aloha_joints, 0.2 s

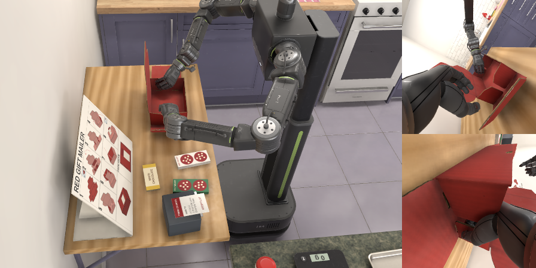R joints 57 50 -91 114 9 -37 -1, 517 -110 26, 73 -17 -66, 15 98 -8, 0, tips 11 31 104, 17 41 104, 3 41 105, -11 42 102, -23 40 92. L joints 62 65 -71 91 141 -58 -101, 503 220 146, 27 -43 -86, 16 90 -40, 27, tips 12 -19 104, 17 -59 105, 4 -59 105, -10 -59 102, -23 -61 92. Torso joints 819. Base. Camera 564 1305 1200, -12 -68 -72, -99 12 5
[1.076, 1.138, -1.243, 1.595, 2.465, -1.008, -1.771, 0.33, 0.012, -0.019, 0.104, 0.017, -0.059, 0.105, 0.004, -0.059, 0.105, -0.010, -0.059, 0.102, -0.023, -0.061, 0.092, 0.992, 0.870, -1.585, 1.983, 0.160, -0.640, -0.023, 0.00, 0.011, 0.031, 0.104, 0.017, 0.041, 0.104, 0.003, 0.041, 0.105, -0.011, 0.042, 0.102, -0.023, 0.040, 0.092, 0.819, 0.000, 0.000, 0.000]

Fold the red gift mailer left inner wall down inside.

[0.905, 1.106, -1.118, 1.378, 2.677, -1.165, -2.164, 0.33, 0.012, -0.020, 0.104, 0.018, -0.058, 0.106, 0.004, -0.058, 0.106, -0.010, -0.059, 0.102, -0.023, -0.061, 0.092, 0.972, 0.865, -1.579, 1.961, 0.131, -0.629, -0.013, 0.00, 0.015, 0.051, 0.096, 0.017, 0.035, 0.101, 0.004, 0.035, 0.102, -0.010, 0.041, 0.101, -0.023, 0.039, 0.091, 0.818, 0.000, 0.000, 0.000]
